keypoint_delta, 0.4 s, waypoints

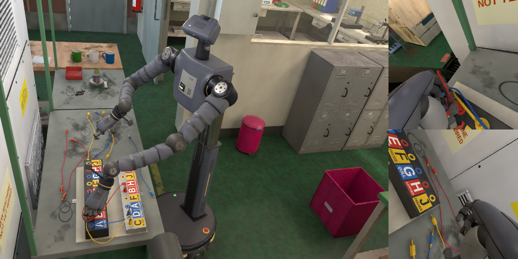R -344 1081 1436, -16 97 19, -77 0 -64, 35, tips 15 12 111, 15 81 112, 6 44 74, -10 40 66, -22 39 60. L -299 1157 977, -17 98 4, 27 0 96, 0, tips 18 -36 105, 19 -55 108, 7 -44 70, -10 -41 62, -22 -40 56. Base. Camera 1237, 8 55 83, 99 -14 0

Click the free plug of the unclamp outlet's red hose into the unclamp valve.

R499501499504500503497500497t500500500i500500500m500500500r500500500l500500500 L502523499507501504507502503t501489495i502509495m500500499r500500500l501500499 B500500500
